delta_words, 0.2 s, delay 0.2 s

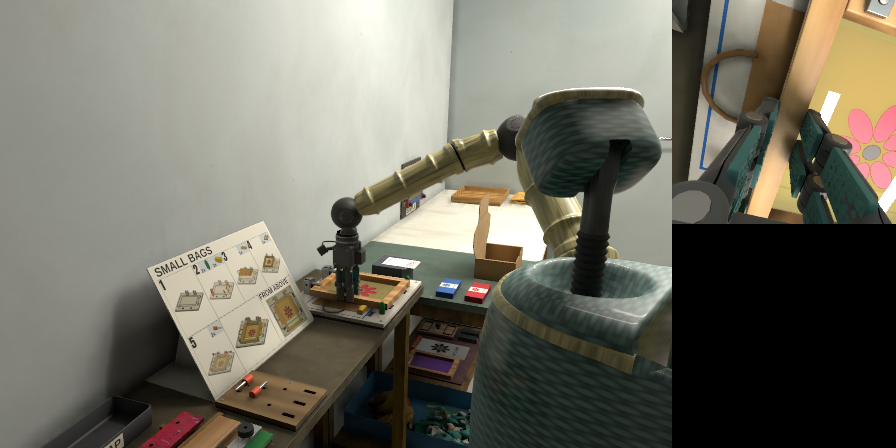R 29 560 1370, 1 100 0, 43 -1 90, 22. Camera 595, 0 25 97, 100 1 0

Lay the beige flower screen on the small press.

R right 1 down 5 tipaway 0 close 22
